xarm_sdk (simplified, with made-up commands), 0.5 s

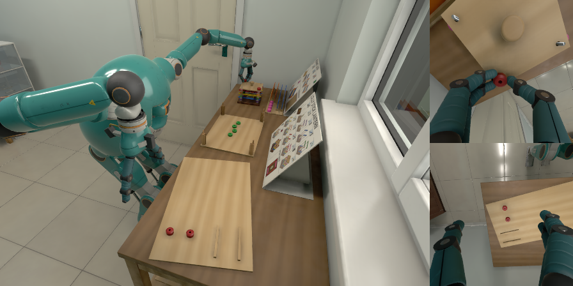R 365 -471 251, 0 0 -100, 0 100 0, 126, tips 0 -75 146, 12 74 147, -12 74 147. L 392 703 123, 1 0 -100, -55 -84 0, 16, tips 0 17 145, 12 -15 146, -12 -17 146. Base. Camera 668 -838 666, -24 78 -57, 95 31 3
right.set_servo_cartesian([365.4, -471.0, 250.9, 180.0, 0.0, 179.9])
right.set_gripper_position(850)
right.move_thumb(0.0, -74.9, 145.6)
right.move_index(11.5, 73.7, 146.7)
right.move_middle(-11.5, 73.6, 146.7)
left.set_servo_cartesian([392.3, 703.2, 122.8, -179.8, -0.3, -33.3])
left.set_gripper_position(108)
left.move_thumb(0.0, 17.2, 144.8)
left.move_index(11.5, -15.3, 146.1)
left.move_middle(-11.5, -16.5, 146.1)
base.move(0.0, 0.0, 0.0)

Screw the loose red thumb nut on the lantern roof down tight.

right.set_servo_cartesian([365.3, -471.0, 250.7, 180.0, 0.0, 179.9])
left.set_servo_cartesian([391.5, 703.4, 122.8, -179.8, -0.4, -49.8])
left.set_gripper_position(158)
left.move_thumb(0.0, 21.3, 144.8)
left.move_index(11.5, -19.5, 146.2)
left.move_middle(-11.5, -20.6, 146.2)
